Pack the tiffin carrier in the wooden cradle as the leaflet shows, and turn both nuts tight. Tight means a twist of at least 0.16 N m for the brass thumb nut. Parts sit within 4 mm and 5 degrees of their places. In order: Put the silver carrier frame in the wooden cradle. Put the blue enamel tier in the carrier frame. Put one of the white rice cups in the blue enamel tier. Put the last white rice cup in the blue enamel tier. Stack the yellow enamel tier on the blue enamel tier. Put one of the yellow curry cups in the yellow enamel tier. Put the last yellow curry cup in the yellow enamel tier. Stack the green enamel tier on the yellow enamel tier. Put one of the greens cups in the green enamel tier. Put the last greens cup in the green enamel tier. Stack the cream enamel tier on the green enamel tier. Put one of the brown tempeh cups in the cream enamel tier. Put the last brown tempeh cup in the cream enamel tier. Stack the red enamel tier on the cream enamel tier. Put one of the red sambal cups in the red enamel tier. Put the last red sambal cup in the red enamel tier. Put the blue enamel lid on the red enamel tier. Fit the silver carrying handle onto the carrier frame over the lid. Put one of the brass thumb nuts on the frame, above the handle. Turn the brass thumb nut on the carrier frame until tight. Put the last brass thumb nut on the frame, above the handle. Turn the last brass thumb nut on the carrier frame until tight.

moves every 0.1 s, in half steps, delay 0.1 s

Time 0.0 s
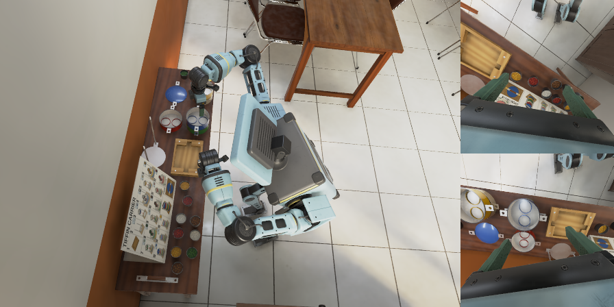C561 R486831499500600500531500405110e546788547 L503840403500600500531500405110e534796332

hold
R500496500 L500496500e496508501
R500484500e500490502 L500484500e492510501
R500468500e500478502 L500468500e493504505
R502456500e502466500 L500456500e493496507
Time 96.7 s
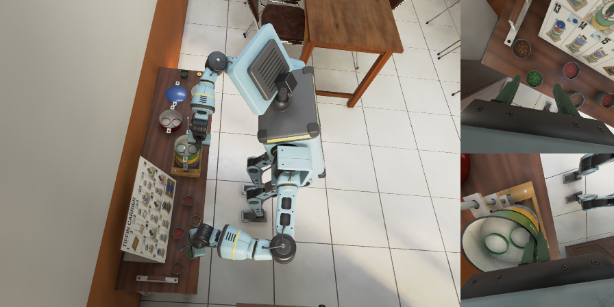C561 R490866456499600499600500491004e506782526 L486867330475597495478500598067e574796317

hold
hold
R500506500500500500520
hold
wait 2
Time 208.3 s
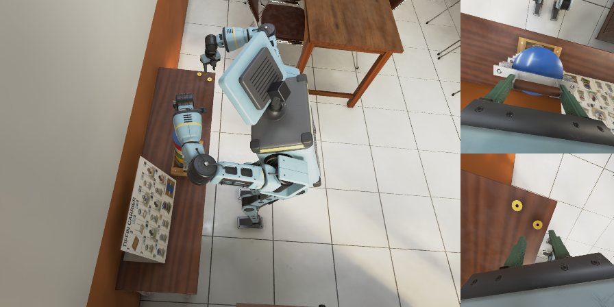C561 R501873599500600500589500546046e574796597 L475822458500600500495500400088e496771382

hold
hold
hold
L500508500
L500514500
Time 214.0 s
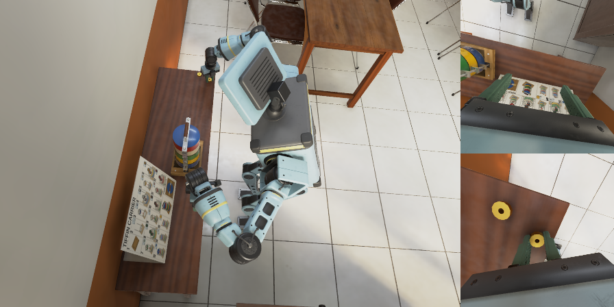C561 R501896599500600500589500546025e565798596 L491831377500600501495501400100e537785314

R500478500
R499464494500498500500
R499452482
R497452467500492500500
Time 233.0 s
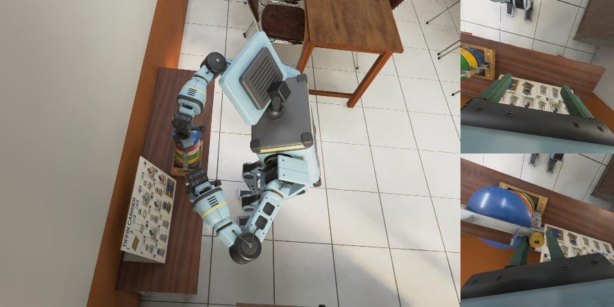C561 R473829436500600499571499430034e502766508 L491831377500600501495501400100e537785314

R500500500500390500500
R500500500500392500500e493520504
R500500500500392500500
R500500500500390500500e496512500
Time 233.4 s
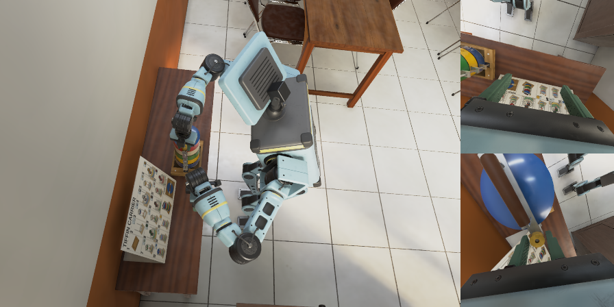C561 R473829436500600499600500494034e501771509 L491831377500600501495501400100e537785314

R500500500500390500500
R500498500500390500500e496510498
R500500500500390500500
R500500500500390500500
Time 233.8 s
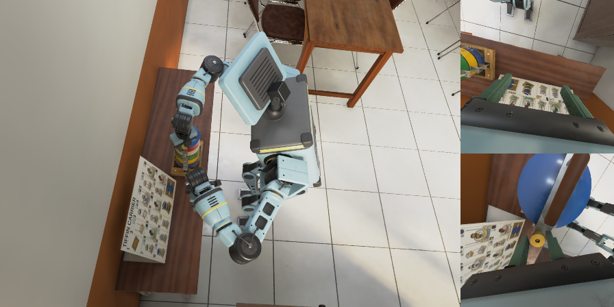C561 R473829436500600499564500577034e500773509 L491831377500600501495501400100e537785314

R500502500500390500500e496512498
R500500500500392500500
R500500500500392500500
R500502500500390500500e496512498
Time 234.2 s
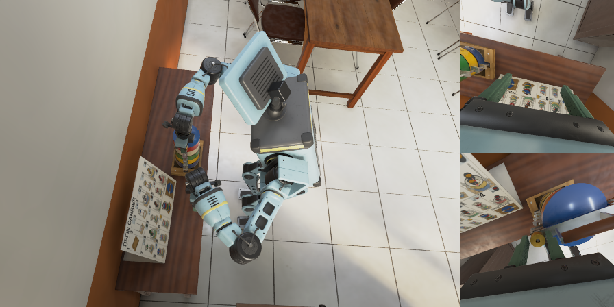C561 R473829436500600500498500600034e499777509 L491831377500600501495501400100e537785314

R500500500500406500500
R500498500500450500500
R500498500500486500500
hold
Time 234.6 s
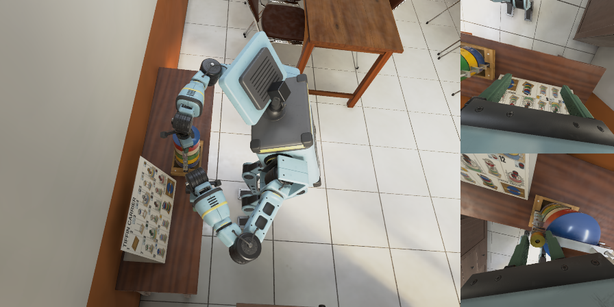C561 R473829437500600500456500590034e499778509 L491831377500600501495501400100e537785314

R500500500500500500483
hold
hold
hold
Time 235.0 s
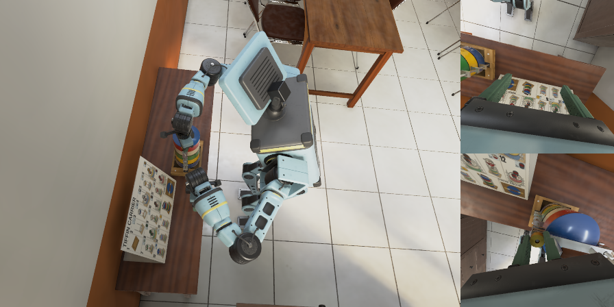C561 R473829437500600500456500590025e499778509 L491831377500600501495501400100e537785314

R502502499500516500500
R502502499500556500500e502490499
R502502499500590500500
R501502497500602500500
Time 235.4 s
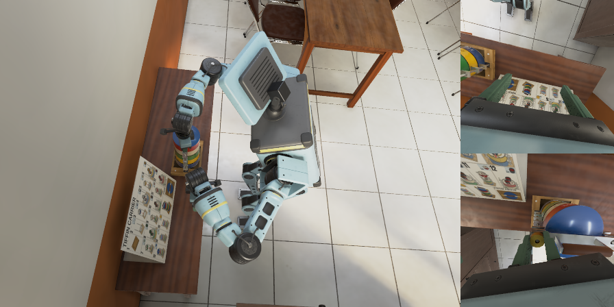C561 R473829437500600500492500600025e499776509 L491831377500600501495501400100e537785314

R501502497500604500500e503486498
R501502497500604500500
R501502497500604500500
R501502497500604500500e502488496
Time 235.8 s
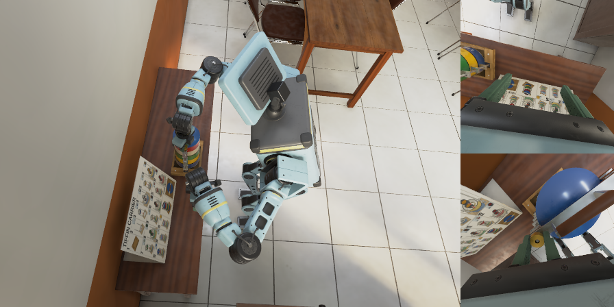C561 R473829437500600499572500570025e500774509 L491831377500600501495501400100e537785314

R501502497500604500500
R501502497501604502500
R501502497500604500500e502486496
R501502497500604500500
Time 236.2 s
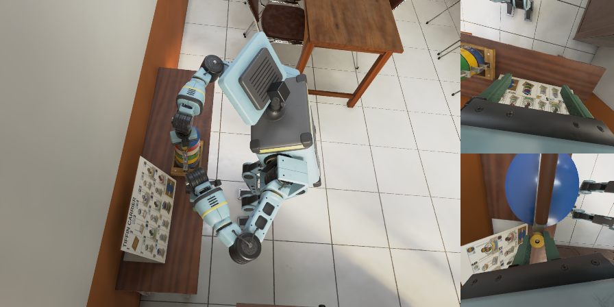C561 R473829437500600499600500499025e500771509 L491831377500600501495501400100e537785314

R500502496500604500500e507482496
R500502496500604500500
R500502496500604500500e507480492
R498502497500602500500
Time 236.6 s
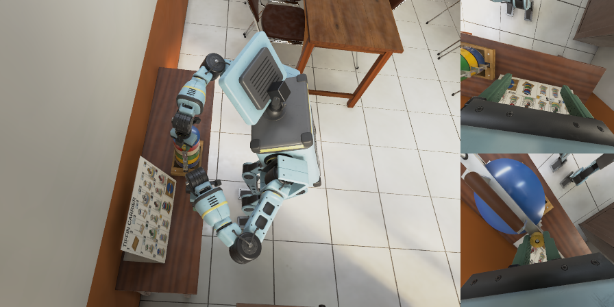C561 R473829437500600499577499436025e502767508 L491831377500600501495501400100e537785314

R499502498501604502500
R499502498501604502500e509480495
R499502498501604502500
R499502498501604502500e511476491
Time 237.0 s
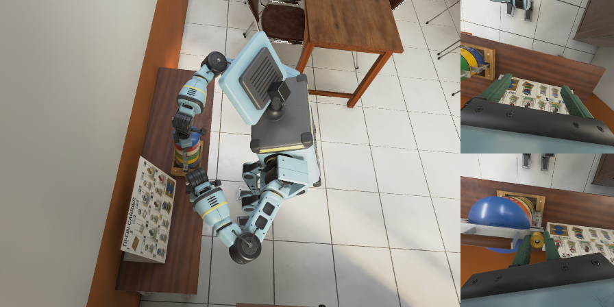C561 R473829437500600499510499401025e503763507 L491831377500600501495501400100e537785314

R499502498501604502500
R499502498501604502500
R499502498501604502500e512478489
R498502501500602500500
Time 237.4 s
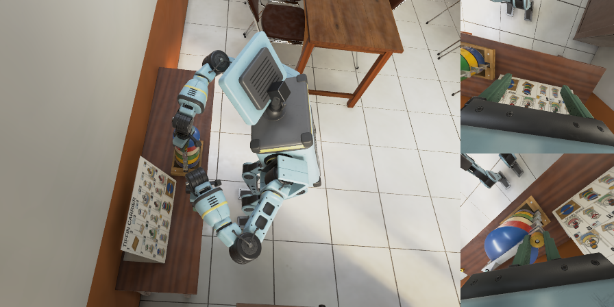C561 R473829436500600499437499422025e506759505 L491831377500600501495501400100e537785314

R498502501500602500500e514474485
R500502500503604501500
R500502500503604501500
R500502500502604499500e516478484
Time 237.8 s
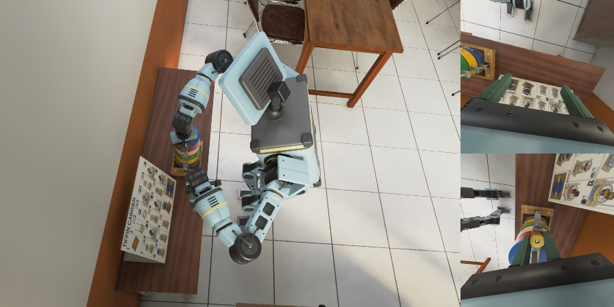C561 R473829436500600499400500498025e509754502 L491831377500600501495501400100e537785314

R501502502500588500500
R501502502501548502500
hold
hold
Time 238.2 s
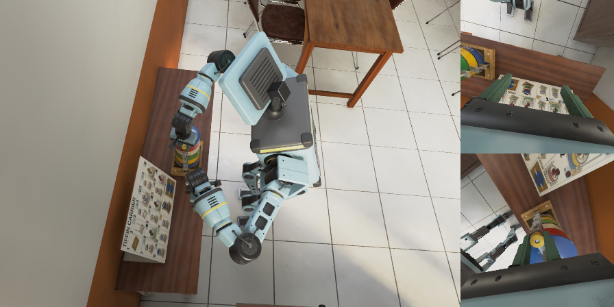C561 R473829436500600499404500529025e511751500 L491831377500600501495501400100e537785314

R501502502502500499510
R501502502502500499509
hold
hold
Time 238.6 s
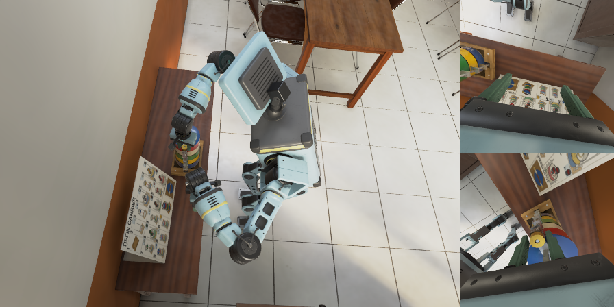C561 R473829437500600500404500529034e511751500 L491831377500600501495501400100e537785314

R500500500500498500500
R499500498500486500500
R499502498500470500500
R500502500500440500500
R500500500499410498500e487518514
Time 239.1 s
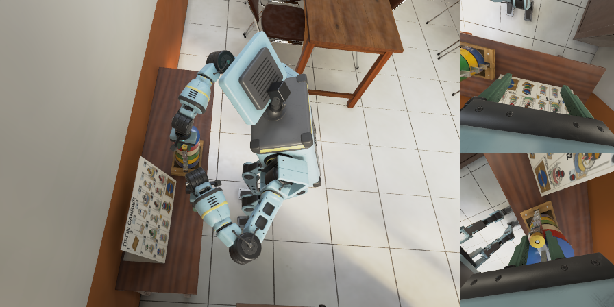C561 R473829436500600500400500496034e509753501 L491831377500600501495501400100e537785314

R500500500499394498500
R499500498498390501500
R500500500500390500500e487522514
R498498501500392500500
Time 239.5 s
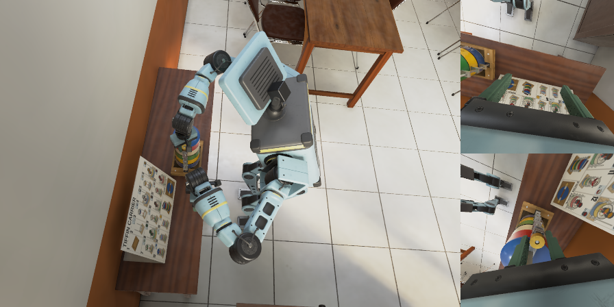C561 R473829436499600500435500424034e506758504 L491831377500600501495501400100e537785314

R500500500499390498500e489522509
R500502500499390498500
R500500500500390500500
R499498498500390500500e493516504
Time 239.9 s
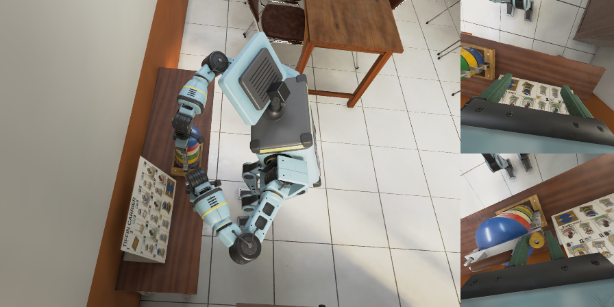C561 R473829436500600499512499401034e503763507 L491831377500600501495501400100e537785314

R499500498500392500500
R502500499500392500500
R501502502502390499500e492522507
R500500500502390499500
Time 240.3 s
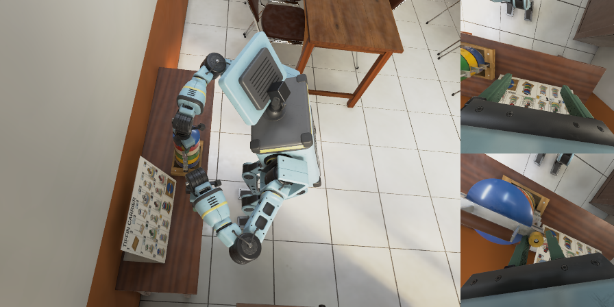C561 R473829436500600500574500433034e502768508 L491831377500600501495501400100e537785314

R499500498499390498500e495516503
R500500500499390498500
R500498500500390500500
R500502500500390500500e496514500
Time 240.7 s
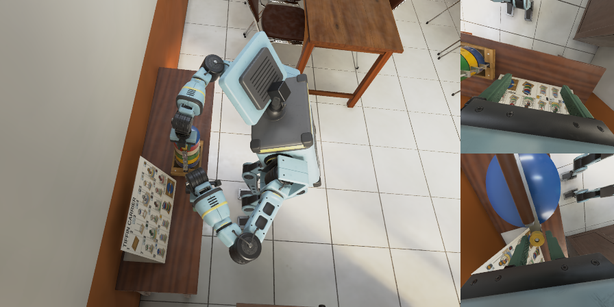C561 R473829436500600499598500520034e500772508 L491831377500600501495501400100e537785314

R500500500500390500500
R500500500500392500500
R500500500500392500500e497510499
R498500501500390500500
